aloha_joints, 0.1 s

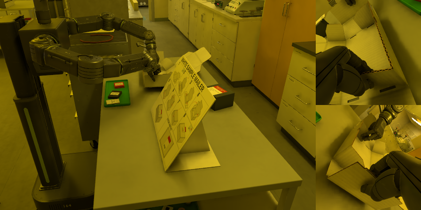R joints 85 51 -94 94 116 -38 -53, 564 -125 80, 22 17 -96, 21 95 22, 0, tips 11 34 103, 19 42 105, 5 45 105, -8 34 53, -17 33 48. L joints 92 36 -111 67 136 -57 -65, 583 158 31, -10 0 -99, -18 98 2, 0, tips 8 -35 103, 19 -39 104, 6 -47 106, -9 -36 47, -18 -36 42. Torso joints 694. Base. Camera 404 -1365 621, 12 86 -49, 99 -15 -2
[1.608, 0.624, -1.943, 1.171, 2.381, -0.990, -1.127, 0.00, 0.008, -0.035, 0.103, 0.019, -0.039, 0.104, 0.006, -0.047, 0.106, -0.009, -0.036, 0.047, -0.018, -0.036, 0.042, 1.487, 0.883, -1.646, 1.642, 2.024, -0.662, -0.917, 0.00, 0.011, 0.034, 0.103, 0.019, 0.042, 0.105, 0.005, 0.045, 0.105, -0.008, 0.034, 0.053, -0.017, 0.033, 0.048, 0.694, 0.000, 0.000, 0.000]

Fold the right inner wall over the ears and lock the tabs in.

[1.625, 0.657, -1.958, 1.254, 2.333, -0.906, -1.100, 0.00, 0.026, -0.074, 0.072, 0.014, -0.025, 0.096, 0.003, -0.020, 0.086, -0.009, -0.036, 0.047, -0.018, -0.036, 0.043, 1.483, 0.898, -1.642, 1.649, 2.028, -0.666, -0.927, 0.00, 0.019, 0.072, 0.077, 0.015, 0.024, 0.094, 0.003, 0.024, 0.091, -0.008, 0.034, 0.051, -0.017, 0.033, 0.046, 0.693, 0.000, 0.000, 0.000]
